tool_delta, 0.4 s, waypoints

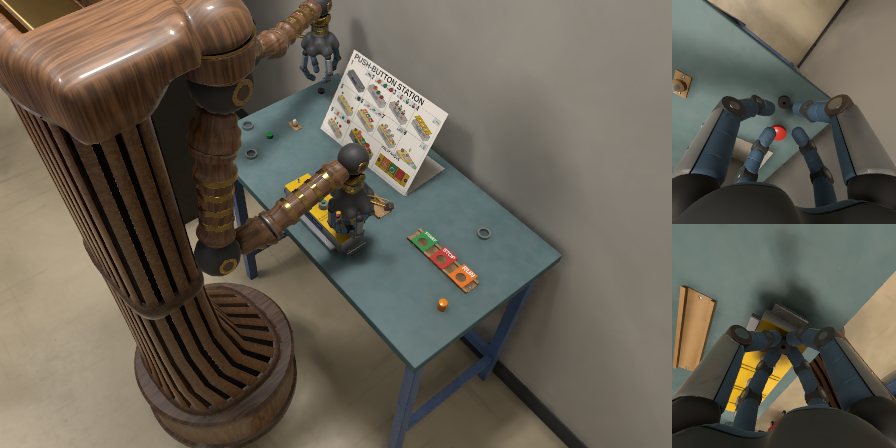R 52 1374 1083, 0 100 0, -92 0 -38, 18, tips 0 -19 178, 18 0 178, 0 18 179, -20 0 178. L -44 1370 1794, 0 100 0, -48 0 88, 43, tips 0 31 179, 31 0 179, 0 -31 179, -31 0 179. Base. Camera 1458, 1 78 62, 100 -1 0

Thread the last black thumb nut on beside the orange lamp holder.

R500500506500500500486t500511494i484501491m499482490r516500491 L499500501500500500501t500500500i500500500m500500500r500500501 B500500500
